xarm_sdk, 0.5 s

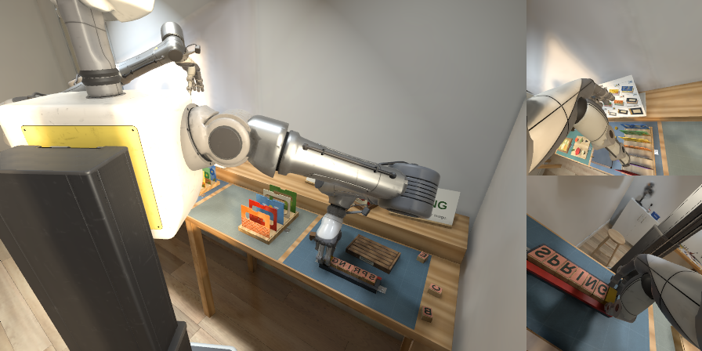R 258 -490 34, -1 1 -100, -85 53 2, 25, tips 15 29 134, 26 71 135, 5 69 135, -11 46 60. L 688 57 523, 0 0 -100, -100 0 0, 104, tips 9 10 133, 25 -112 135, 6 -113 135, -11 -113 131. Base. Camera -435 -365 701, 88 11 -45, 11 -99 -3
right.set_servo_cartesian([258.1, -489.8, 33.6, 179.1, 0.3, -121.8])
right.set_gripper_position(201)
right.move_thumb(15.1, 29.3, 133.5)
right.move_index(26.4, 70.7, 135.3)
right.move_middle(5.4, 69.5, 134.5)
right.move_ring(-10.8, 46.2, 60.1)
left.set_servo_cartesian([688.1, 57.0, 522.7, 179.9, 0.1, -90.0])
left.set_gripper_position(850)
left.move_thumb(8.8, 9.9, 133.1)
left.move_index(24.9, -112.5, 134.8)
left.move_middle(6.5, -112.5, 135.3)
left.move_ring(-11.4, -113.3, 131.3)
base.move(0.0, 0.0, 0.0)

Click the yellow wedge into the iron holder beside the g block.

right.set_servo_cartesian([257.4, -489.6, 35.8, 178.8, 0.6, -121.7])
right.set_gripper_position(80)
right.move_thumb(18.4, 62.5, 121.0)
right.move_index(23.4, 53.8, 130.1)
right.move_middle(5.6, 54.2, 127.9)
right.move_ring(-10.8, 46.4, 60.4)
left.set_servo_cartesian([688.9, 55.6, 522.7, 179.8, 0.1, -90.0])
